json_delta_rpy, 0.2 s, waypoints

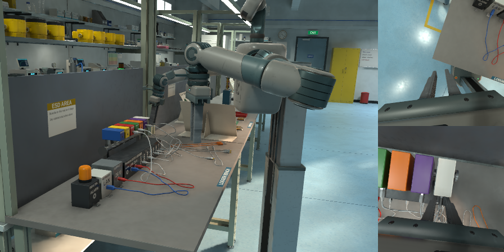R 544 -455 999, 18 -6 -98, -29 -96 0, 27. L 334 496 1149, 0 0 -100, 20 -98 0, 27. Base. Camera 392 1532 1405, -3 -98 -21, -100 3 4

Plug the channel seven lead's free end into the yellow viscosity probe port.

{"right": {"position": {"x": -17.4, "y": 5.2, "z": 34.6}, "rotation": {"roll": 0.0, "pitch": -0.3, "yaw": -0.2}}, "left": {"position": {"x": -0.5, "y": 0.1, "z": 0.1}, "rotation": {"roll": 0.1, "pitch": -0.4, "yaw": 0.1}}, "base": {"forward": -0.1, "left": 0.1, "turn_left": 0.0}}
